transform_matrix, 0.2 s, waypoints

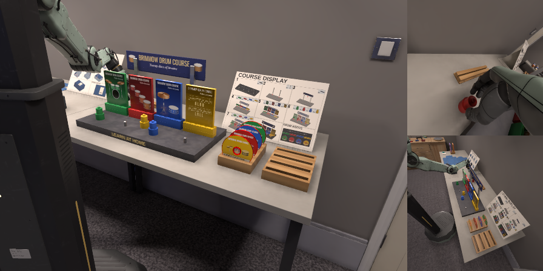R 780 -71 56, 0 0 -100, 2 -100 0, 37, tips 20 28 149, 31 82 150, 8 84 150, -13 48 80. Base. Camera -652 -425 485, 91 -4 -41, -2 -100 4
matrix: 1.000 0.015 -0.003 0.780 0.015 -1.000 -0.001 -0.071 -0.003 0.001 -1.000 0.056; gripper: 0.037; thumb: 0.020 0.028 0.149; index: 0.031 0.082 0.150; middle: 0.008 0.084 0.150; ring: -0.013 0.048 0.080
base: 0.000 0.000 0.000

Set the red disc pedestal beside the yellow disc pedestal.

matrix: 1.000 0.015 -0.001 0.780 0.015 -1.000 -0.001 -0.071 -0.001 0.001 -1.000 0.045; gripper: 0.028; thumb: 0.020 0.032 0.149; index: 0.031 0.076 0.150; middle: 0.008 0.080 0.150; ring: -0.014 0.048 0.080
